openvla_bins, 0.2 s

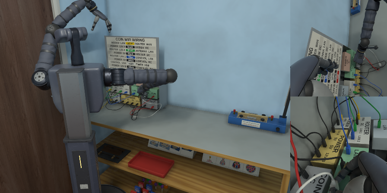R 0 -7 2031, 39 44 81, -85 -16 50, 2, tips 18 35 124, 16 60 125, 7 45 62, -10 43 56, -22 42 51. L -308 -467 1712, -13 87 48, -98 -5 -18, 96, tips 15 12 123, 21 -106 124, 4 -106 125, -13 -107 122, -28 -104 102. Base. Camera 1599, -3 -94 -35

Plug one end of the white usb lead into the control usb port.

131 128 126 128 128 128 0 128 132 126 129 124 125 128 128 128 128 128 128 128 128 128 128 128 128 128 128 128 255 128 128 128 128 128 128 128 128 128 128 128 128 128 128 128 128 128 128
